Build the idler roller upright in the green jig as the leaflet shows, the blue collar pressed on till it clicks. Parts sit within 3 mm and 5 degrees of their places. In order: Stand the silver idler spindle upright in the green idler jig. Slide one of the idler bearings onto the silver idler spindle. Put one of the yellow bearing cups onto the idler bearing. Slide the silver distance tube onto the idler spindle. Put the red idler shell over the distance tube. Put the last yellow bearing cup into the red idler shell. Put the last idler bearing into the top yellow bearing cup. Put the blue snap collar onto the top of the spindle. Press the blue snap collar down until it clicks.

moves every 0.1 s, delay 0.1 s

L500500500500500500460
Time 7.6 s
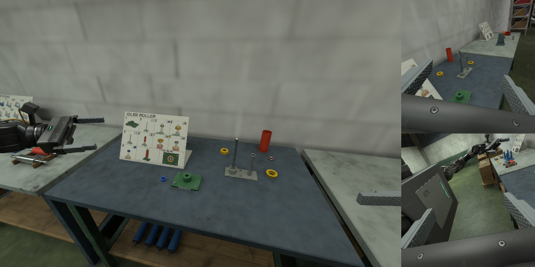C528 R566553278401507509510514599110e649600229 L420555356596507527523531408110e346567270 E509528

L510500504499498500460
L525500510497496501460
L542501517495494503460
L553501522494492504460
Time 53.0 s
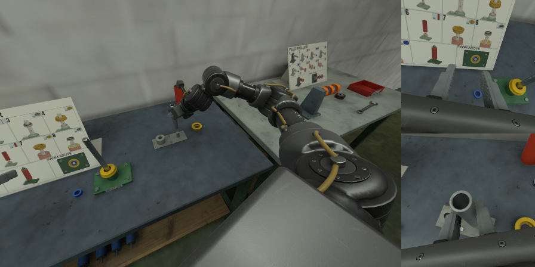C544 R466603391442566547563500578024e565571364 L368589303479556580597500525042e352570198 E461544

R447465481500489500500e457462508
R447466479500489500500e456467505
R448467478500489500500e454474502
R449467474500489500500e456469499 Le500499500
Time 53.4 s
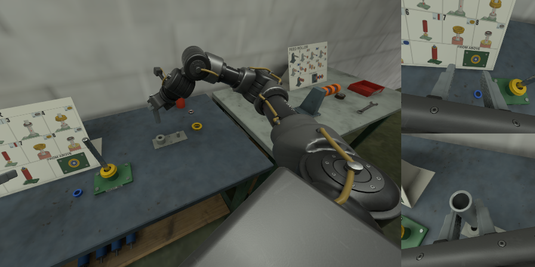C544 R447589384436566539552500585024e549558367 L368589303479556580597500525042e353570198 E461544

R452468470500489500500e458468496
R456467464501489501500e462469494
R461468457500489500500e467469492
R467469452500489500500e468469490
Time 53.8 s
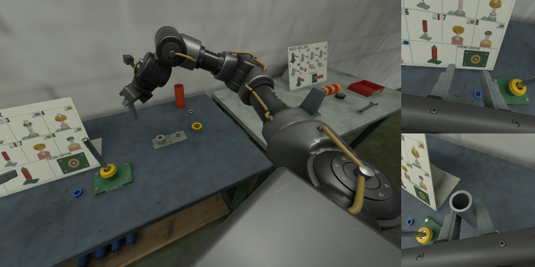C544 R428577373431566529539500592024e532547366 L368589303479556580597500525042e352570198 E461544

R472471449500489500500e472470489
R476473445500489500500e475467487
R479474443500489500500e476468486
R481475442500489500500e475473485
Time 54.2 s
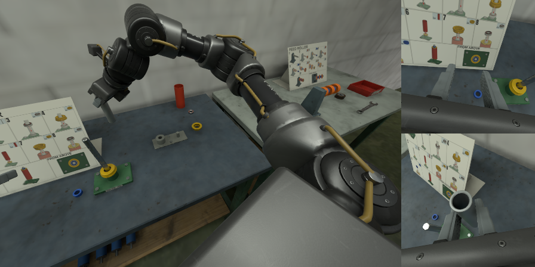C544 R416566354428566519525500597024e521535362 L368589303479556580597500525042e352570198 E461544

R482478446500490500500
R486489458500492500500
R490502472500495500500
R496507487
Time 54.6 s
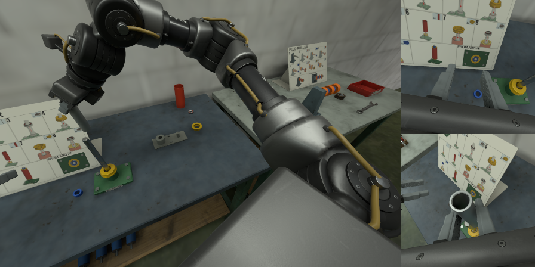C544 R409558334426566510513499599024e511526357 L368589303479556580597500525042e352570198 E461544

hold
R501501500
hold
hold
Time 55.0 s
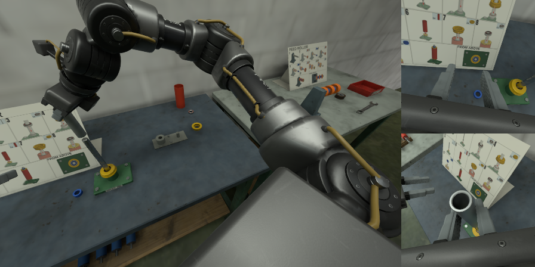C544 R408560330426566508511500599024e509527356 L368589303479556580597500525042e352570198 E461544

R500504500
R500508500
R500512500
R500513499
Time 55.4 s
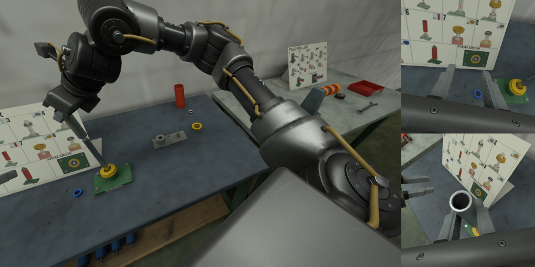C544 R408561330426566508511500599024e509528356 L368589303479556580597500525042e352570198 E461544

R500518499
R500526500
R501538500499499500500
R501547501
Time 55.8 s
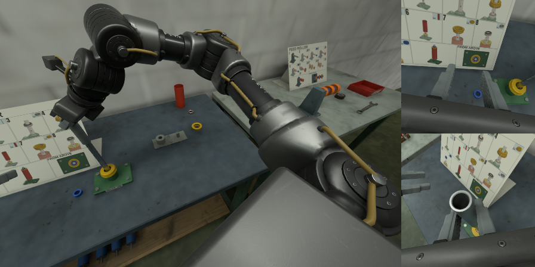C544 R408568330426566509511499599024e509533357 L368589303479556580597500525042e352570198 E461544

R501553501
R500553499
R500551499
R500547499
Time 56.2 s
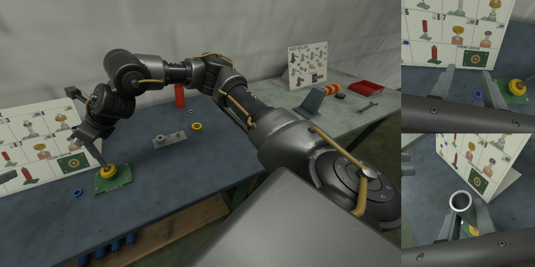C544 R408587330426567507510500599024e509547359 L368589303479556580597500525042e352570198 E461544

R501537500
R501527500
R500518500
R500513499
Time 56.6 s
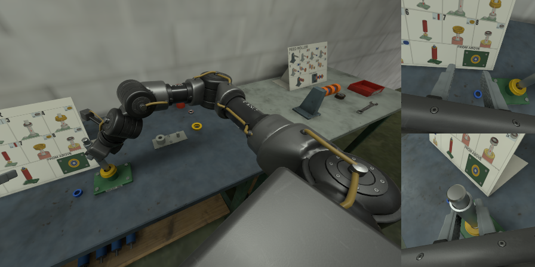C544 R408602330426566507510500599024e511559360 L368589303479556580597500525042e352570198 E461544

R500508499
hold
hold
hold
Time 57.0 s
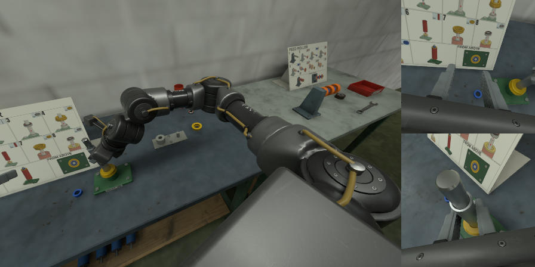C544 R408606330426566507510500599024e511562360 L368589303479556580597500525042e352570198 E461544

R500499500500500500525
hold
hold
hold
hold
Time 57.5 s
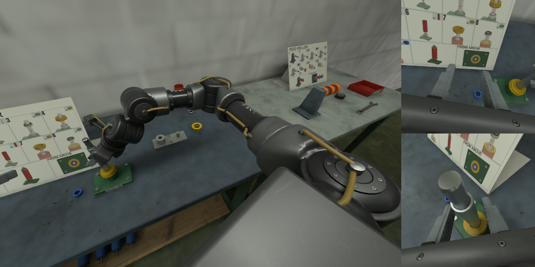C544 R408606330426566507510500599049e511562360 L368589303479556580597500525042e352570198 E461544

hold
R507495499
R520486498e513485507
R532480504500502501539
R541479515501505501500
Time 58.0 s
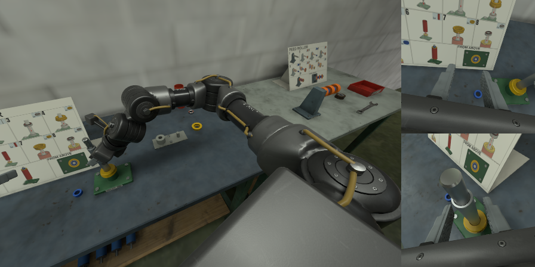C544 R411604330425566507510500599049e513560361 L368589303479556580597500525042e353570198 E461544

R542484528501508501500
R542490541501510500500
R540495549500512501500
R540495552500513501500
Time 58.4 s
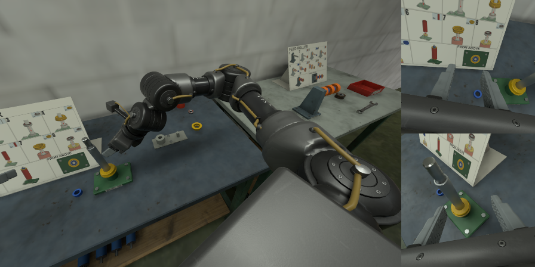C544 R426597339426565515519499598080e527554365 L368589303479556580597500525042e352570198 E461544

R539495551501513501500
R539495550501512501500
R539495550501512501500e547497500
R539496552501513501500e545497498
